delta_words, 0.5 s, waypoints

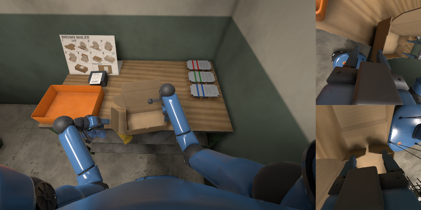R 46 723 423, 0 100 1, 16 1 -99, 79. L -302 697 340, 45 80 40, 83 -54 14, 53. Base. Head -3 56. Camera 1626, 0 83 56, 100 0 0

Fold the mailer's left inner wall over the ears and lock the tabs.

R down 12 near 1 tipaway 0 open 1 L right 79 up 31 away 16 tipnear 9 cw 2 tipleft 24 open 1 B500500500 E499500
